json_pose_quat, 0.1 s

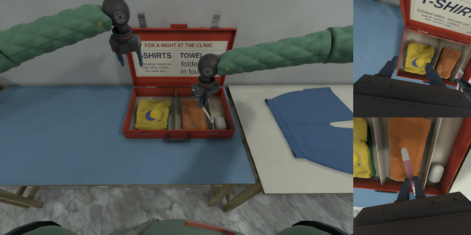R 668 -125 153, 0 0 -100, 34 -94 0, 13. L 773 202 310, 14 0 -99, 0 -100 0, 72. Base. Head 0 50. Camera 142 0 688, 64 0 -77, 0 -100 0
{"right": {"position": [0.668, -0.125, 0.153], "rotation": [0.001, 0.985, 0.172, -0.001], "gripper": 0.013}, "left": {"position": [0.773, 0.202, 0.310], "rotation": [0.001, 0.998, 0.000, 0.070], "gripper": 0.072}, "base": [0.000, 0.000, 0.000], "head": [-0.001, 0.871]}

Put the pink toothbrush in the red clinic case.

{"right": {"position": [0.696, -0.149, 0.153], "rotation": [0.001, 0.993, 0.116, 0.003], "gripper": 0.010}}
